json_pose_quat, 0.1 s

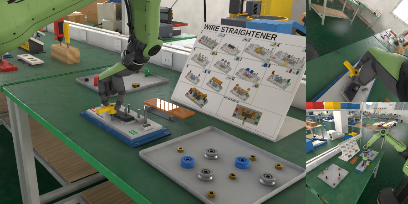R 468 -325 70, -2 1 -100, 37 93 0, 9, tips 15 30 124, 16 62 125, 7 45 62, -10 44 56. Base. Camera -415 -567 423, 93 13 -35, 14 -99 1
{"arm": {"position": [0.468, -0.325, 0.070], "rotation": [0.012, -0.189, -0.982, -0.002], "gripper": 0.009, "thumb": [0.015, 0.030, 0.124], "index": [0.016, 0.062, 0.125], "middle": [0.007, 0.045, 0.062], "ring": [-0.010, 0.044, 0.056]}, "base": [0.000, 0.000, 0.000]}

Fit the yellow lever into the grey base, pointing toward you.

{"arm": {"position": [0.469, -0.325, 0.063], "rotation": [0.009, -0.204, -0.979, -0.001], "gripper": 0.000, "thumb": [0.017, 0.046, 0.119], "index": [0.018, 0.045, 0.119], "middle": [0.007, 0.045, 0.063], "ring": [-0.010, 0.043, 0.056]}}
